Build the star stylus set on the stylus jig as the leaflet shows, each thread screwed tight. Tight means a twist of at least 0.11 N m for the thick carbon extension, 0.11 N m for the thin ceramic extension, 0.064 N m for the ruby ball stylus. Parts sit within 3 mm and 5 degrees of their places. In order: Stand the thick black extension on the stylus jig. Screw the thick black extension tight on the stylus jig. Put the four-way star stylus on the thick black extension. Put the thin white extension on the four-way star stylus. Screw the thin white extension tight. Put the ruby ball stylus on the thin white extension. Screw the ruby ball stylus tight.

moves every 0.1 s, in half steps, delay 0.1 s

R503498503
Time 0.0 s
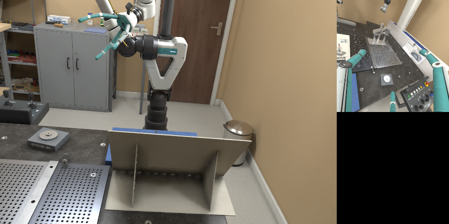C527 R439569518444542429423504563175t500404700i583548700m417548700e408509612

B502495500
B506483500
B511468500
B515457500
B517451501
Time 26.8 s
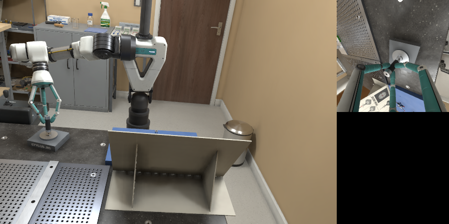C527 R395647493526581448559529575016t500484698i511506698m487507698e338619605

hold
R501498503
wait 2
R500498504
hold
R500498506
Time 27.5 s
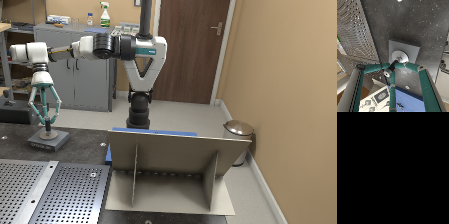C527 R395648493526581448559529575016t500484698i511506698m487507698e339619605

hold
R503500503
R503502503
R504506501
R501504503
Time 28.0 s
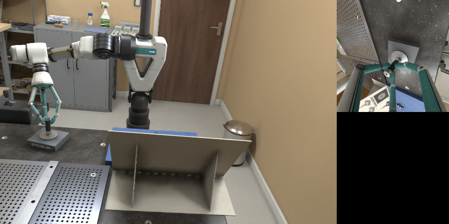C527 R394649493526581448559529575016t500484698i511506698m487507698e339620606

R501502503
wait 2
Rt500505499m505494498
Rt500500501i501500500m501500500
Rt500499500i501501500m499500500
Rt500499499i502501500m499501499
Rt500498499i503502500m499501499
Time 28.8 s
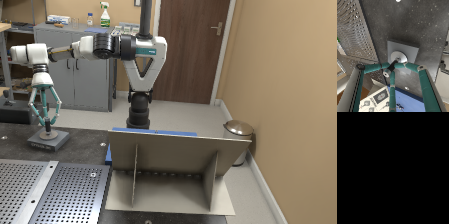C527 R394650493526581448559529575019t500482699i511506698m485507699e339620607

Rt500497500i503502500m498501500
Rt500497500i503502500m498501500
Ri504503501m497502501
R504496501501496503500t500499501i505503501e500500494
R504492500507490511500t500499501m498502501e493484474
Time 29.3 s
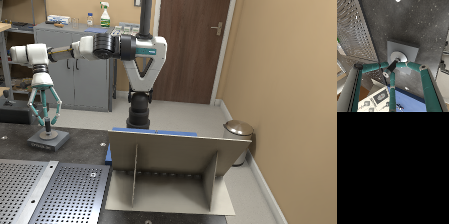C527 R394650493526581448559529575027t500478698i516509698m482509698e339620607

R506488496512482519500t500499501i503502501
R505484493518474526500t500499500
R505482491521468529500
R507482492522466532500m499501500
R507482492523466530500
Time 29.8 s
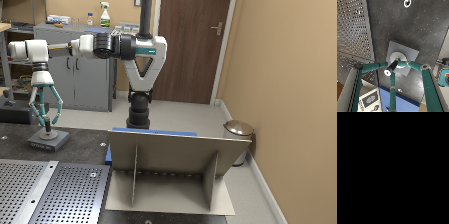C527 R395648493521589460542529586032t500477699i520512699m481511699e336611596

R507482492524464528500
R507482492524464526500
R507482492527462525500
R507484492528462523500
R507484492528462521500
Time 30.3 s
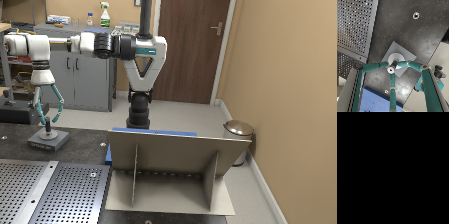C527 R395646492511597478516520597033t500477699i520512699m480512699e336594578

R507484492526464521500
R507486494523468517500
R506488496519474512500
hold
hold
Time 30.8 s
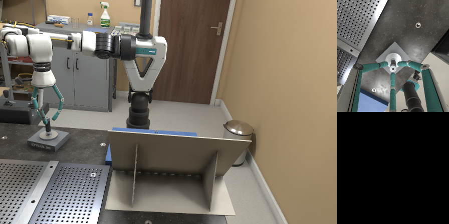C527 R395644491501600499490501599033t500477699i520512699m480512699e340582563

hold
hold
R502498501499500502500
hold
hold
R503498503500504500500t500502500i498499500m502499500
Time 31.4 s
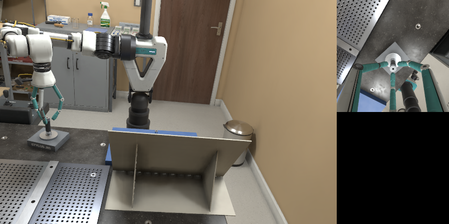C527 R395644491500600500488500599033t500477699i520512699m480512699e341581561

R503498503500500500500t500503499i496498499m504498499
R503498503500466500500t500507498i491495497m509495497
R501496503500424500500t500499500i500499500m500500501
R501496503500390500500t500502500i497498500m503498500e500498504
R501496503500376500500t500497502i504502502m496502502
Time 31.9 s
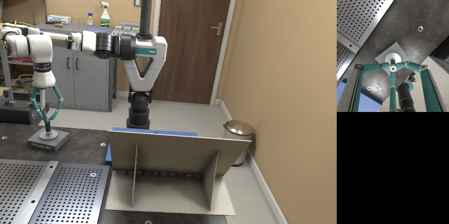C527 R395644491500600500479500598021t500482698i514508698m486508697e341581561

R501496503500370500500t500499501
R501498503500368500500
R501498503500366500500
R501498503500366500500
R504496501500368500500e499502504
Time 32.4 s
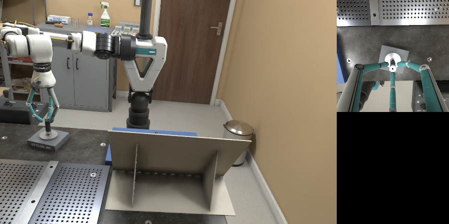C527 R395644492500600500412500547028t500479700i518510699m482510699e341581561

R503498503500368500500
R503496503500368500500
R501498503500366500500
R501498503500366500500
R501498503500368500500e498502506
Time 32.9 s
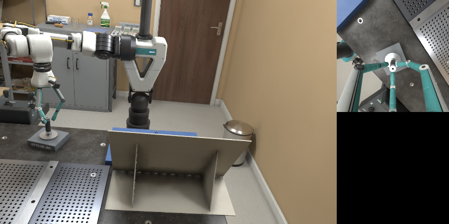C527 R395644492500600500409500458028t500479700i518510700m482510699e341581561

R502496501500368500500
R504496501500368500500
R504496501500366500500
R501498503500372500500t500503500i498499500m502499500
R501498503500404500500t500505500i496498500m504498500
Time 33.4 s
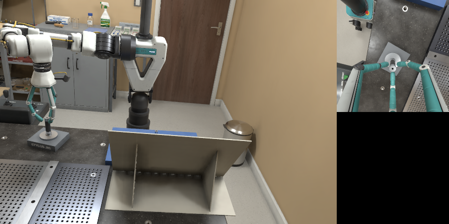C527 R395644491500600500489500401028t500479700i518510700m482510699e341581561

R501498503500442500500t500505500m504498500
Rt500505500i496497500m504498500
Rt500505500i496497500m504498500
R503496503500496500500t500503499i496498499m503498499
Rt500507497i491495496m508495496
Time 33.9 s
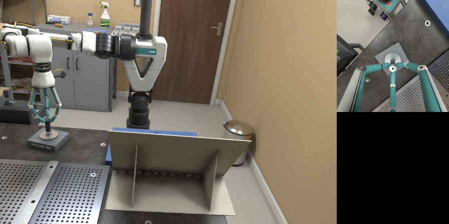C527 R395644492500600500532500405018t500485700i513508700m487508700e341582561

Rt500511495i487492494m513492494
Rm513493495
R501496503499524502500i489492495e500494504
R502496501499568502500t500509497
R502496501500610500500
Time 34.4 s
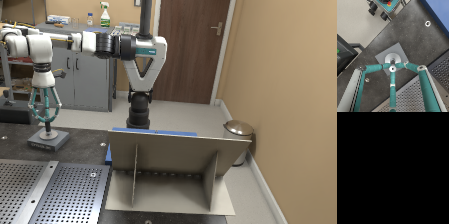C527 R395644492500600500530500405015t500486698i512507699m488507699e341582561

R502496501500634500500
R501496503498642499500i487495495m510492496
R503496503500646500500e500498504
R503496503500646500500
R504496501500646500500
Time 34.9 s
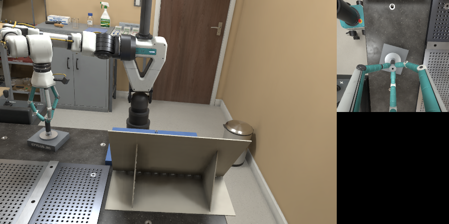C527 R395644492500600500456500410015t500486699i512506699m489508699e341581561

R502496501500646500500m510491495
R502496501499648502500
R501496503499648502500
R503496503499648502500e498500506
R503496503498646499500
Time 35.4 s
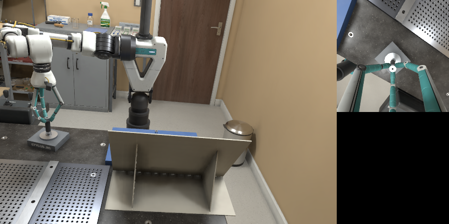C527 R395644491500600501400500501015t500486698i512507699m488507699e341581561

R504496501498646499500
R502496501500646500500
R502496501500648500500e502498501
R504496501500648500500
R503496503499648502500
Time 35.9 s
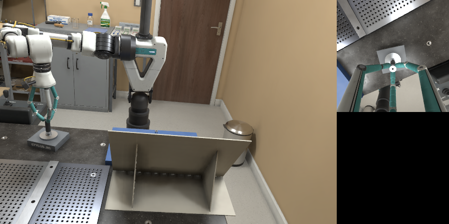C527 R395644492500600500441500580015t500486698i512507699m488507699e341581561

R501496503499646502500
R501496503500646500500e498502506
R502496501500648500500
R502496501500648500500
R502496501500648500500
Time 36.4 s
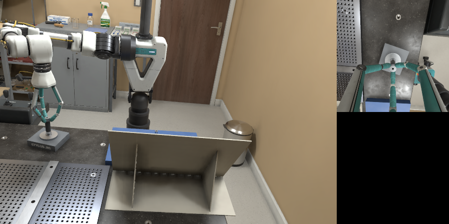C527 R395644492500600500548500588015t500486698i512507699m488507699e341580562

R502496501500646500500e500496504
R501496503500646500500
R503496503499646502500
R503496503499648502500
R501496503500648500500
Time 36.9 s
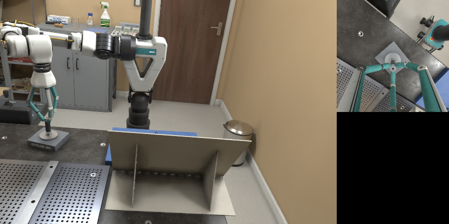C527 R395644491500600500600500505015t500486698i512507699m489507698e341580562

R501496503500624500500t500504499i493497498m505495498
R501496503500584500500t500501500i500500501m501500500
R501496503500520500500t500499500i501501500m499500500
R504496501500452500500t500498500i501501500m498501500e499498504
R503498503500398500500t500498499i501501499
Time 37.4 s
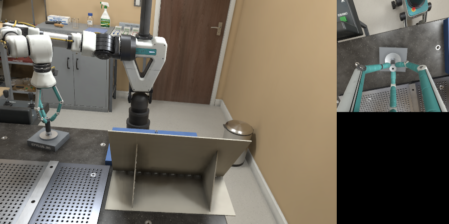C527 R395644491500600500577500436017t500485699i514507700m488508699e341580561

R504498501500370500500t500497500i502501500m498501500
R501498503500358500500t500498500m498501500
R501498503500356500500i502502500m498501500
R501496503500354500500t500498500i502502500m498501500e498502506
R501496503500354500500m498501500
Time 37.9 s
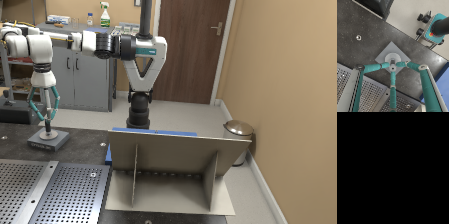C527 R395644491500600500599500514023t500482699i516509699m485509699e341580561

R503496503500352500500t500498501m498501501
R501498503500352500500
R501498503500352500500i501500500
R501498503498354499500e500502504
R503498503500354500500
